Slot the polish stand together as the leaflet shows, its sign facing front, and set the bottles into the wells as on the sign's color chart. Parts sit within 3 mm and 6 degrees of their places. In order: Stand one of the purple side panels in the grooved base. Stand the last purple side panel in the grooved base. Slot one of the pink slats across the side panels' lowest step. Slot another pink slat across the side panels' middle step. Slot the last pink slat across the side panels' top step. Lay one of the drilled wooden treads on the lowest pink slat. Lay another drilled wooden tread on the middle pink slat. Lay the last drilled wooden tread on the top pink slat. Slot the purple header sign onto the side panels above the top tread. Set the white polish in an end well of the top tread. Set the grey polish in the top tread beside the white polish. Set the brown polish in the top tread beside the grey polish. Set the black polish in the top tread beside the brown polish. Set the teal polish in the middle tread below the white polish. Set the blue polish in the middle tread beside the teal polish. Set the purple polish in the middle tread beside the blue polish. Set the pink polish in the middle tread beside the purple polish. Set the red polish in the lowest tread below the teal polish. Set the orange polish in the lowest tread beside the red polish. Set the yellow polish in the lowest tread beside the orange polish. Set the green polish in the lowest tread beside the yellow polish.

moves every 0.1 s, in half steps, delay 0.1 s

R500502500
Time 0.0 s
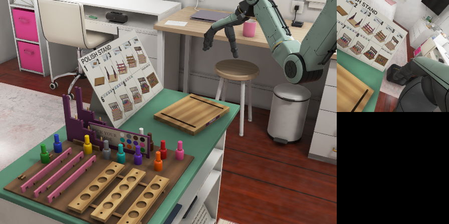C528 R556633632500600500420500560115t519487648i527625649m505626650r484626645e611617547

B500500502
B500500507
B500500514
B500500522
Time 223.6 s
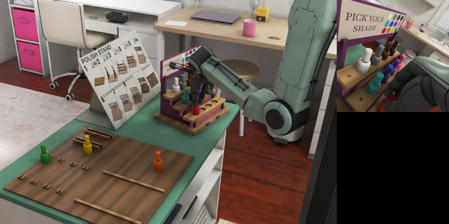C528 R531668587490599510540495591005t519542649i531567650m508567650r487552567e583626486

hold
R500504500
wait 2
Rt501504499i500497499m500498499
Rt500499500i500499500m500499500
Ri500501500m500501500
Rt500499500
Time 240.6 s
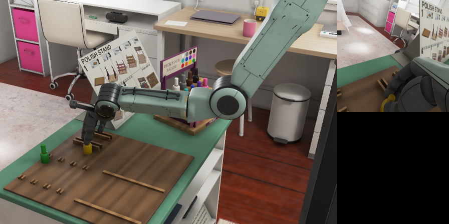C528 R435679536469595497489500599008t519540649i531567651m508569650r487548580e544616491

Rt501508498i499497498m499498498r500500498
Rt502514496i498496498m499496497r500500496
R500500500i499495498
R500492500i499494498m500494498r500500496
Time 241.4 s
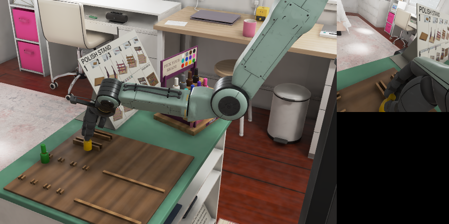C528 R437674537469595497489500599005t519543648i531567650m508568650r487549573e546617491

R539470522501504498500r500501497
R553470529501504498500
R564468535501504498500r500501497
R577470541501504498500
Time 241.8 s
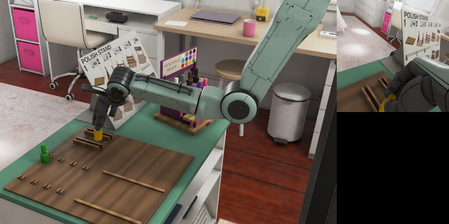C528 R447667542470595498492499600005t519543648i531566650m508568650r487550570e552620491

R582468545501504496500
R584468546501506496500r499502499
R584470544501506496500
R584470544501506496500
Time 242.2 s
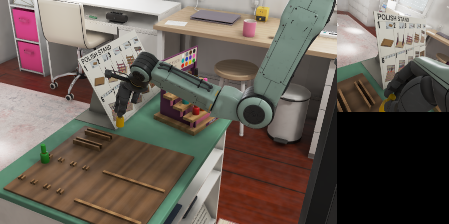C528 R465660552472596500495499600005t519543648i531566650m508568650r486551568e564623490

R584470546501506496500
R584470546501506496500
R585470549503506497500
R583472548503506497500
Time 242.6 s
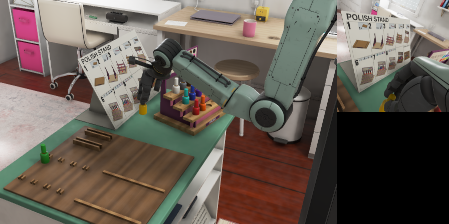C528 R484652563473596502500498600005t519543648i531566650m508568650r486552567e573625489

R581472547501506496500
R582474550501506496500
R581474554503506497500
R581476554504504495500
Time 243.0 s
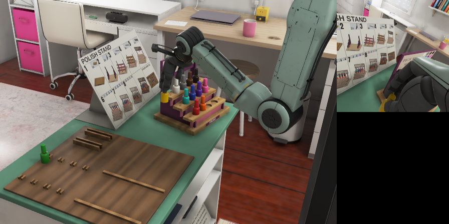C528 R503646574475597504504497600005t519543648i531566650m508568650r486552567e579626488

R581480554504506495500
R582484556503506497500
R581488558501506496500
R581496560501506496500
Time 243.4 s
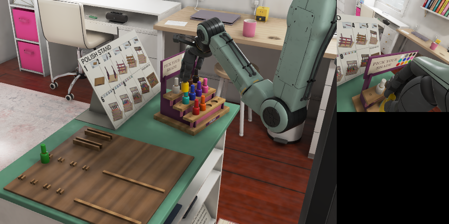C528 R521641586477597506507495600005t519543648i531566650m508568650r486552567e581626488

R579506559503508499500
R572524555503508499500
R562542547501508498500
R545560535
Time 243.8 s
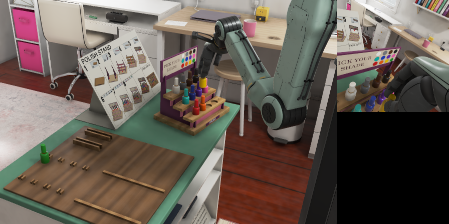C528 R538644599479597507512495599005t519543648i531566650m508568650r486552567e582626491

R530570523502504501500
R519568513502504501500
R508562507
R501550503
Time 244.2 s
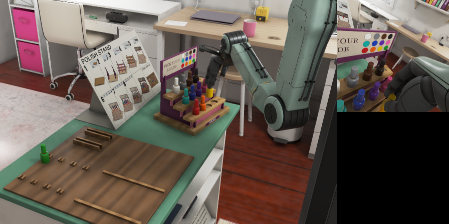C528 R545658604478597508515495599005t519543648i531566650m508568650r486552567e584626490

R500536500
R500520500500502500500
hold
hold
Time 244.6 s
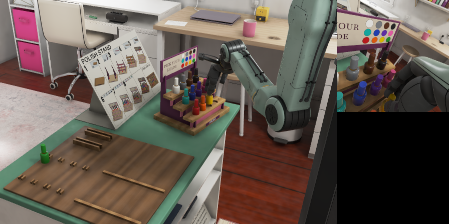C528 R545664604478597508516495599005t519543648i531566650m508568650r486552567e584626488

R499504497501500503500
R501508498502500505500
R502510501502500505500
R500512500501500504500
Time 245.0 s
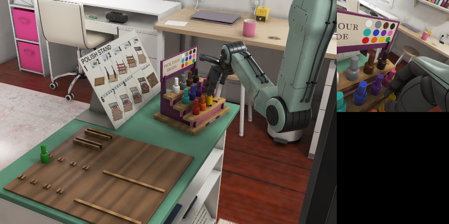C528 R545665604476597509516494599005t519543648i531566650m508568650r486552567e585626487

R500512500
R500512500
R500512500
R500512500
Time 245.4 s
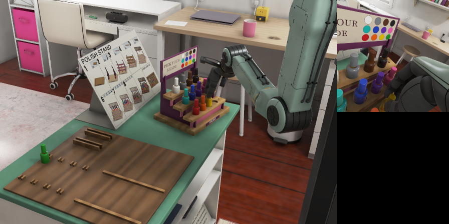C528 R545667604475596509516495599005t519543648i531566650m508568650r486552567e585626487

R500512500i498493497m500494497
R500510500
R500506500
hold
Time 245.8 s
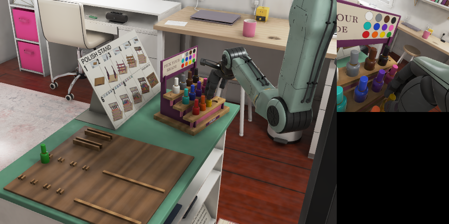C528 R545669604475596509516495599005t519543648i531566650m509568650r486552567e585626486

hold
R500504500t501506499i499497499m500497499
Rt500499500i500499500m500499500
Ri500501500m500501500
hold
Rt500499500i500501500m500502500
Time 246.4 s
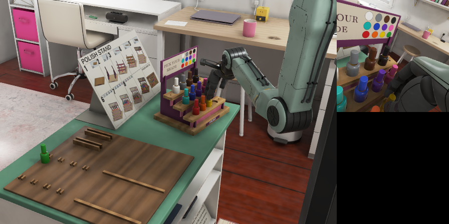C528 R545669604475596509516495599008t519541649i531568650m509569650r486552567e585626486

Ri500501500m500502500
Rt500497500i500503500m500504500
Ri500503500
R500502500t500499500m500502500
Rt500501500i500502500m500501500r500499502
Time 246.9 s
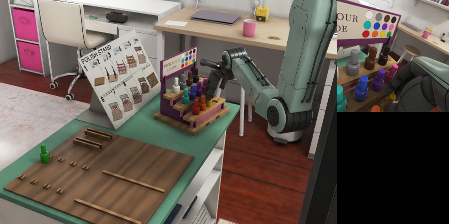C528 R545669604475596509516495599014t519538649i531570650m509573650r486552567e585626486

R500494500t500498500i499505500m500503500r500498506
R498478499i499505500m500504500
R498464499t500497500r501499506
R497458497500498500500r501499506
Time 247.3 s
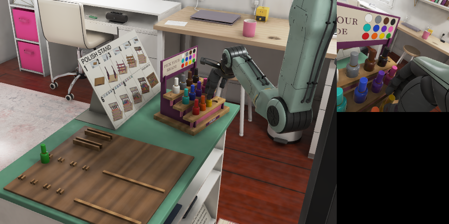C528 R545665604475596509516494599020t519537649i531576650m509576650r486550573e585626487

R486458491r501499505
R470460483500496500500r500499504
R452466473500492500500
R435474461499488502500
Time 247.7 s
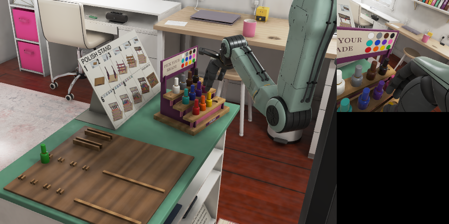C528 R541657602475596510514494599022t519536649i530576650m509577650r487549579e584626487

R423482454499486502500
R416486450499486502500
R410492448497484501500
R408500447497484501500
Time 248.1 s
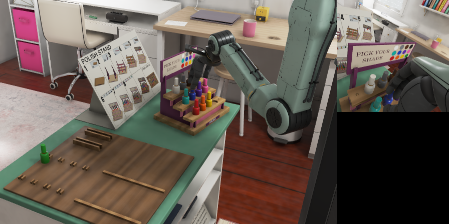C528 R525651592473596507505494600022t519536649i530576650m509577650r487549580e584626486

R408504449499484504500
R408508449497484503500
R408512447497484503500
R410514448497484501500
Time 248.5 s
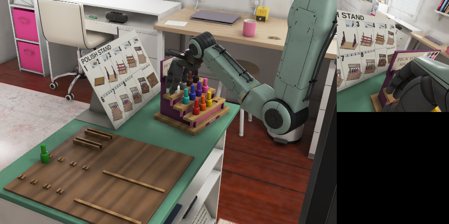C528 R504652580472596503493495600022t519536649i530576650m509577650r487549580e581626487

R410516450497486501500
R407516451497486503500
R407516451497484501500
R410518450497484501500
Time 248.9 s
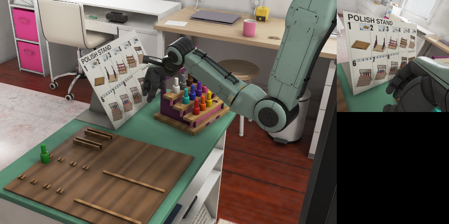C528 R484655568472596499482496598022t519536649i530576650m509577650r487549580e576625490

R410518450499486504500
R410516450499486504500
R410516450497484501500
R408516449497484501500
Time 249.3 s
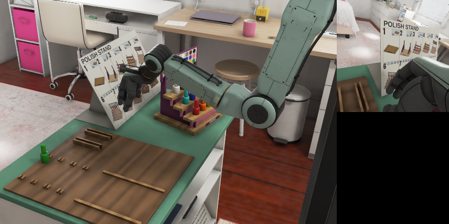C528 R463658557471596494471497596022t519536649i530576650m509577650r487549580e567624492

R410514450497486501500
R410514450497486501500
R410514450499486502500
R410514450499486502500
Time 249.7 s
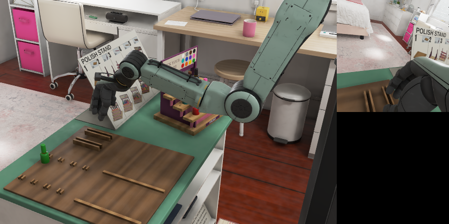C528 R443661545473596490460499592022t519536649i530576650m509577650r487549580e554620494

R410514450497486501500
R408516449497484501500
R411516452497486501500
R418516457499488502500
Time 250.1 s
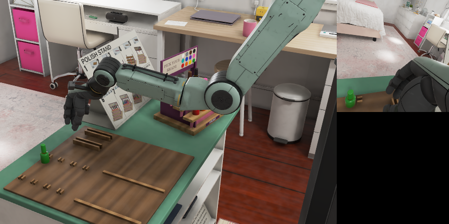C528 R422664533474595486450500587022t519536649i530576650m509577650r487549580e539614494

R428518462499488502500
R443518470499490502500
R459518479499494502500
R473518486499496502500
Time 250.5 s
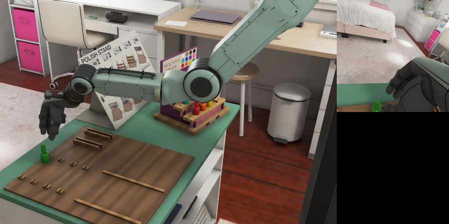C528 R405668523475595482442500581022t519536649i530576650m509577650r487549580e523603494

R486516493
R494510498
hold
hold
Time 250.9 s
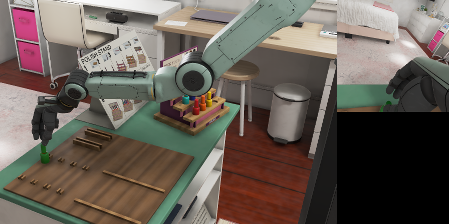C528 R402671522475595482441500581022t519536649i530576650m509577650r487549580e520601494

R501502503
hold
R499508502
R500520500
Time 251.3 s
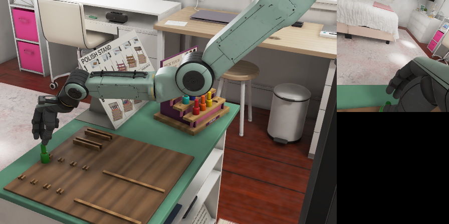C528 R402671522475595482441500581022t519536649i530576650m509577650r487549580e520601494

R500530500
R500536500
R499534502
R499526502
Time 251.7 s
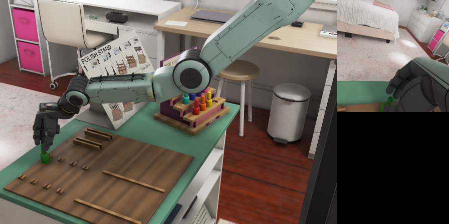C528 R402678522475595482441500581022t519536649i530576650m509577650r487549580e518599495

R500514500
hold
hold
R500504500
